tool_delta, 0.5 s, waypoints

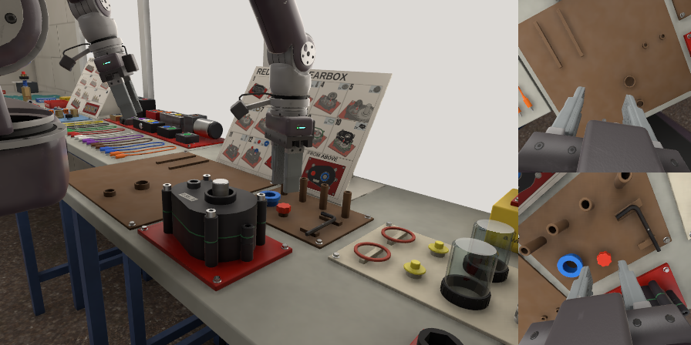R 54 214 632, 0 100 -1, 37 -1 -93, 40. L -285 121 829, 30 95 4, 12 1 -99, 57. Base. Camera 1168, 1 30 95, 100 -3 0

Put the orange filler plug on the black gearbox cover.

R501499542501499500500 L500500500 B500500500
